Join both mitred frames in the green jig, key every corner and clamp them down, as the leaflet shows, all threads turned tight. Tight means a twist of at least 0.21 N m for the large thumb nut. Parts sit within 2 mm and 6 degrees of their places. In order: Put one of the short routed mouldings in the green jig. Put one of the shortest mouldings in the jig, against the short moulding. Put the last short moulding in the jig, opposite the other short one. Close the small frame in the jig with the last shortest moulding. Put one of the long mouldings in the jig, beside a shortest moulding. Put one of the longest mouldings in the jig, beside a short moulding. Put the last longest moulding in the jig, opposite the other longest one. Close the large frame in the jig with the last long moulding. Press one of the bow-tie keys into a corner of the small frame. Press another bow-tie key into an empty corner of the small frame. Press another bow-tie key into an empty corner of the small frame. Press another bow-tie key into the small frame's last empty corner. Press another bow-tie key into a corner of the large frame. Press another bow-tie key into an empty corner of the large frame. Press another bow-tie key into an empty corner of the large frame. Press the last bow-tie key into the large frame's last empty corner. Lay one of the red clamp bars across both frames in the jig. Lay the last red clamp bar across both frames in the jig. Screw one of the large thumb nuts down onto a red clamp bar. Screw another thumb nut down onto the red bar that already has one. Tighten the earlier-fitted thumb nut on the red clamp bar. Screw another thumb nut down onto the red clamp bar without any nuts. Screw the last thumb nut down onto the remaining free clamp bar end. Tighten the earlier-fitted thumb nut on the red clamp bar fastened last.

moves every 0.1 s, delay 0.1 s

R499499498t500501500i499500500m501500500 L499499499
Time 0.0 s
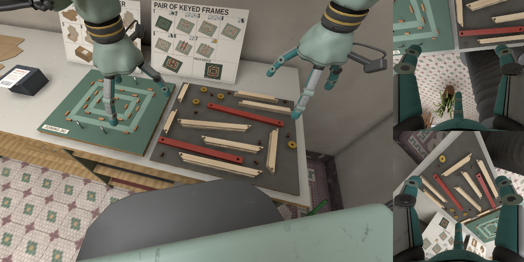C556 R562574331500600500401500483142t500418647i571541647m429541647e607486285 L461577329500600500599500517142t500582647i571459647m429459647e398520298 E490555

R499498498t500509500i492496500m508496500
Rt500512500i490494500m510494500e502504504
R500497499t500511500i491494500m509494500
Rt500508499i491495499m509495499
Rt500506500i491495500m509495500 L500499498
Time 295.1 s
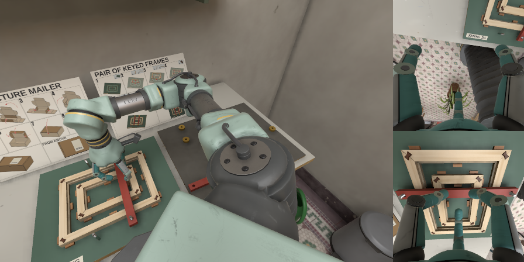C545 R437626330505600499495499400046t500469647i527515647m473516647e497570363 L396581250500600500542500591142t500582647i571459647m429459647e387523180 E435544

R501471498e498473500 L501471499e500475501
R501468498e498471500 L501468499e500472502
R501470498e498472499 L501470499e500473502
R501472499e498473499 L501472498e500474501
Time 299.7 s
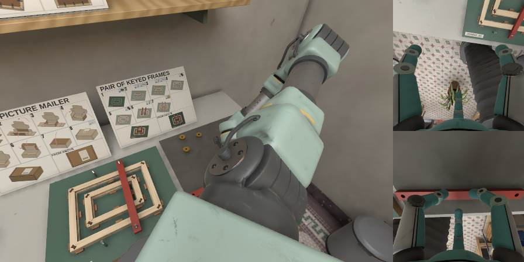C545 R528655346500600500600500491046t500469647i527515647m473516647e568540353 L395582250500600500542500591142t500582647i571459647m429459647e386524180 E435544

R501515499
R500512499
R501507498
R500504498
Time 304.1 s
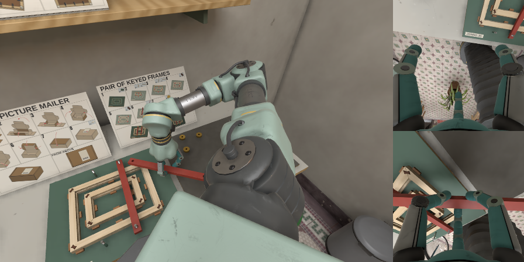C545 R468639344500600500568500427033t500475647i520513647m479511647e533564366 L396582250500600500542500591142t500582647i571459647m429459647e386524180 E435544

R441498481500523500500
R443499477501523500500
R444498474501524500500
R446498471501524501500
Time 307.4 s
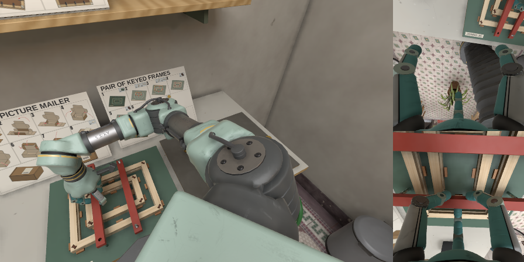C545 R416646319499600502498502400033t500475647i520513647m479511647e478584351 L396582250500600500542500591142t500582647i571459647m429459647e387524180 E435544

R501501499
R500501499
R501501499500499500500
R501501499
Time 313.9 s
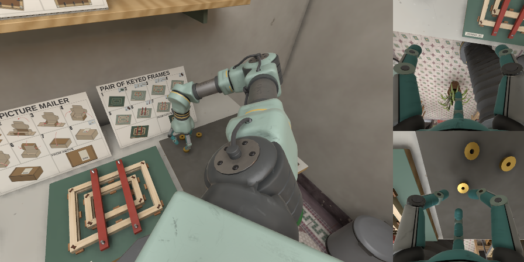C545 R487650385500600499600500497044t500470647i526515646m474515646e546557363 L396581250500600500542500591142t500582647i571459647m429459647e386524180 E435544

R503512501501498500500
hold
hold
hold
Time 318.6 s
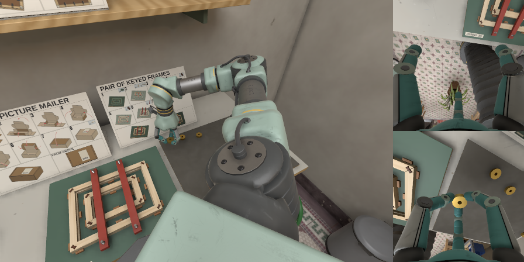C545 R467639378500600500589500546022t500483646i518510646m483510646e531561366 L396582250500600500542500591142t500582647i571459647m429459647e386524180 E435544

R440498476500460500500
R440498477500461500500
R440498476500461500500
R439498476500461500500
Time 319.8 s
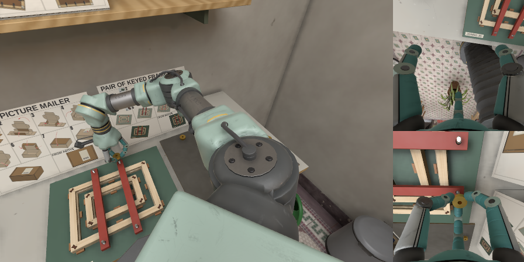C545 R420645361500600500502500600022t500483646i518510646m483510646e489568361 L396582250500600500542500591142t500582647i571459647m429459647e387524180 E435544

R501499499500500500500
hold
hold
R500498498
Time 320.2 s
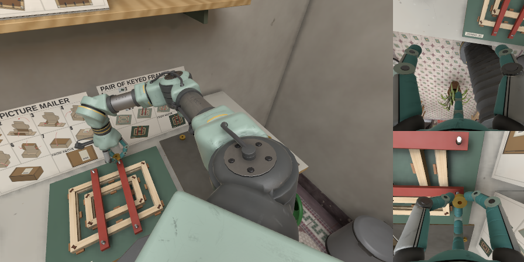C545 R420645361500600500502500600022t500483646i518510646m483510646e488568361 L396582250500600500542500591142t500582647i571459647m429459647e386524180 E435544

hold
hold
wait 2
R503500497
R504503496
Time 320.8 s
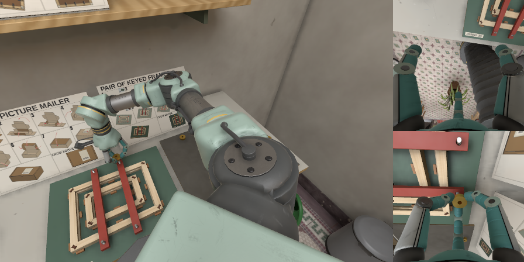C545 R420645361500600500502500600022t500483646i518510646m483510646e488568361 L396582250500600500542500591142t500582647i571459647m429459647e387524180 E435544

R504505496
R502504497
R501503498
R501502498
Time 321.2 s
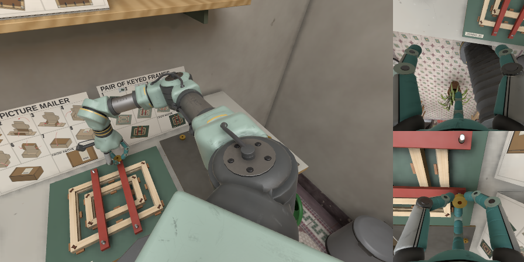C545 R420647360500600500502500600022t500483646i518510646m483510646e489569361 L396582250500600500542500591142t500582647i571459647m429459647e387524180 E435544

R501501498
R501501499
hold
hold
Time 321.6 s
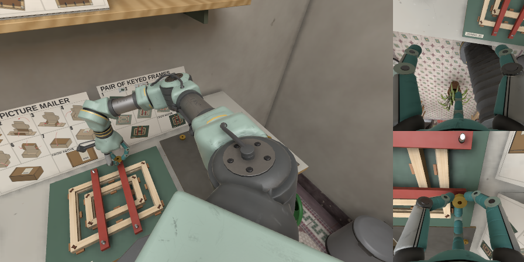C545 R421648360500600500502500600022t500483646i518510646m483510646e489569361 L396582250500600500542500591142t500582647i571459647m429459647e387524180 E435544

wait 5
R501500498
R501502498
R501503498501501500500
R500502498501506500500
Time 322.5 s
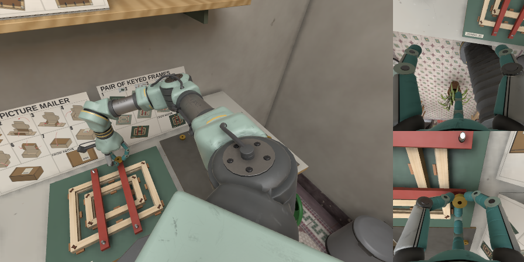C545 R421649360500600500502500600022t500483646i518510646m483510646e489570360 L396582250500600500542500591142t500582647i571459647m429459647e387524180 E435544

R500501499501527500500
R499499499500550500500
R499499500500567500500
R499498500500573501500i480490489
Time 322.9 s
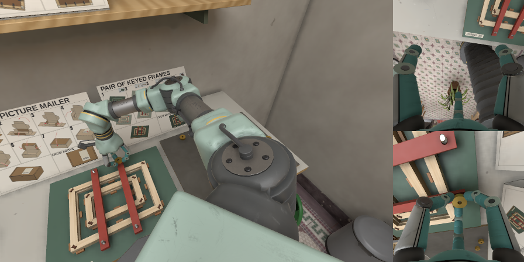C545 R420650360501600500546499589022t500483646i518509646m483510646e489572360 L396582250500600500542500591142t500582647i571459647m429459647e387524180 E435544

R500498501501575501500
R500498501501575501500
R501498502501575500500
R501498502501576500500
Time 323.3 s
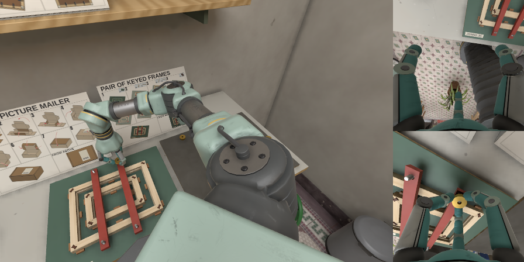C545 R420650361500600500598500521022t500483646i518509646m483510646e489576359 L396582250500600500542500591142t500582647i571459647m429459647e387524180 E435544

R502498502501576500500
R502498502501576501500
R503498502501575501500
R503498501500575501500t499516492i480491490e500517494
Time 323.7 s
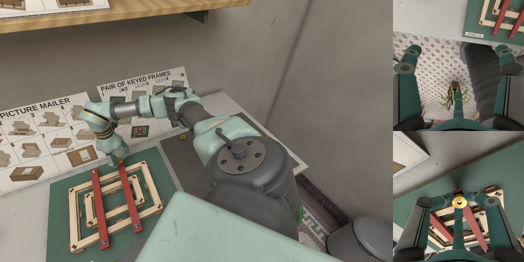C545 R420650361500600501578500438022t500483646i517510646m483510647e490580358 L396582250500600500542500591142t500582647i571459647m429459647e387524180 E435544

R503498501500576500500
R504498500500576500500
R504498500501576500500
R504498499501575500500
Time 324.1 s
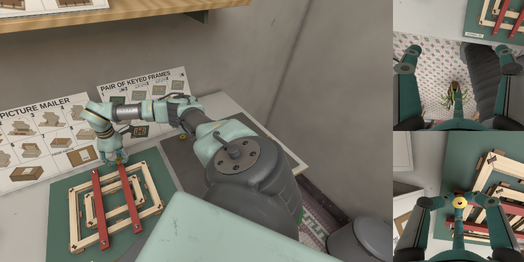C545 R421650361500600500501500400022t500483646i517510647m482511647e492585356 L396582250500600500542500591142t500582647i571459647m429459647e387524180 E435544

R504498498501575500500
R504498498500576500500
R503498497500576500500
R503498497500576500500e495519488
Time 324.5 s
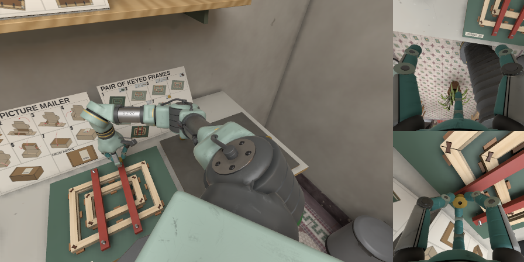C545 R421650361500600500423500436022t500484646i518511647m483511647e492590354 L396582250500600500542500591142t500582647i571459647m429459647e387524180 E435544

R502498497501575500500t499515493i480490489m520486488
R502498497501571500500t499514492
R501498497501551500500
R501498498500527500500t499514493i479490489m521485487
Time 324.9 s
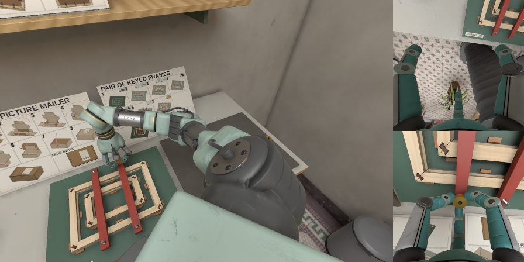C545 R421650361500600501401500512022t500484646i518511647m483511647e492595351 L396582250500600500542500591142t500582647i571459647m429459647e387524180 E435544

R501498498500509500500
R502498499
Rt499515493
hold
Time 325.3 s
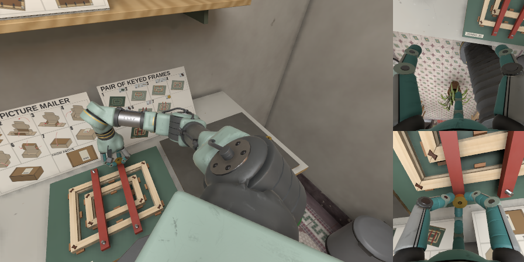C545 R421650360500600500402500520022t500483646i518511647m483510647e492595351 L396582250500600500542500591142t500582647i571459647m429459647e387524180 E435544

Rt499508496i489495495m511493494
R502498499500498500500t500500499i500499500m501500500e496495502
R500498499500484500500t500498500i501501500m499501500e496485508
R499497499500461500500t500497500i502501500m498501500e495469515
R498497500500441500500t500496500i503501500m497501500e493464516
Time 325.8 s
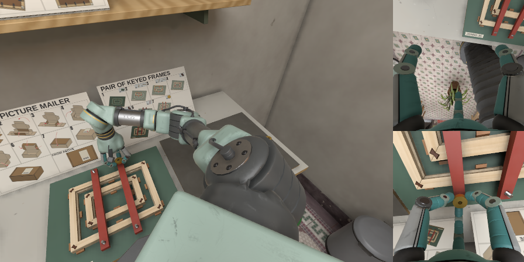C545 R421650361500600501400500504027t500481646i519512647m481512647e492591354 L396582250500600500542500591142t500582647i571459647m429459647e387524180 E435544

R499496500499430500500t500495500i504502500m496502500
R500497499499427500500t500495500i502501499
R501498498499427500500m499501499
R501498498500426500500
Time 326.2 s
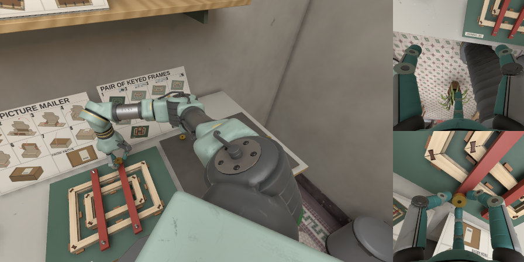C545 R421650361500600500430500429035t500475646i522513646m477513647e491582358 L396582250500600500542500591142t500582647i571459647m429459647e387524180 E435544

R501498498500426500500
R501498499500426500500
R501498499500426500500m500499500
R501498499500426500500
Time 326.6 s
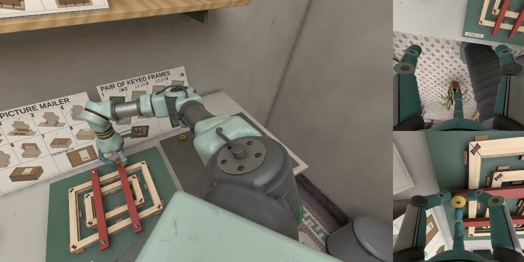C545 R421650361500600500509500400035t500475646i522513646m478513646e490577359 L396582250500600500542500591142t500582647i571459647m429459647e387524180 E435544

R500498499500426500500
R500498498500426500500
R501498498500426500500
R501498498500425500500
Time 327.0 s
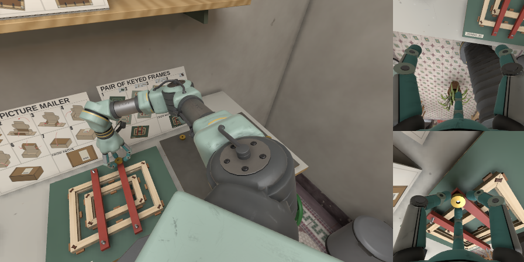C545 R421649361500600500582500443035t500475646i522513646m478512646e489573360 L396582250500600500542500591142t500582647i571459647m429459647e387524180 E435544

R501498499500425500500
R501498499500426500500
R500498499500426500500
R501499498500426500500
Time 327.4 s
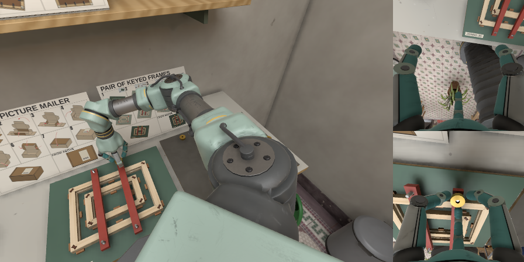C545 R421650361500600500596500527035t500475646i522513646m478512646e488569361 L396582250500600500542500591142t500582647i571459647m429459647e387524180 E435544

R500498498500426500500
R501498498500426500500
R501498499499425500500
R501498499499425500500
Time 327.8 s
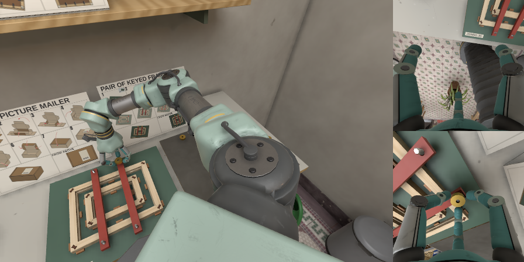C545 R421650361500600500541500591035t500475646i522513646m478512646e487566361 L396582250500600500542500591142t500582647i571459647m429459647e387524180 E435544

R500498499500426500500
R501498498500426500500
R501498498500426500500
R501498498500439500500
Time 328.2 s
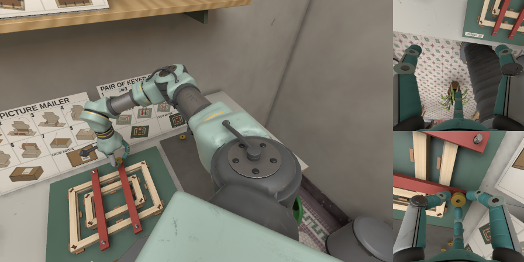C545 R421650361500600500457500590035t500475646i522513646m478512646e486563361 L396582250500600500542500591142t500582647i571459647m429459647e387524180 E435544

R500498499500462500500
hold
hold
hold
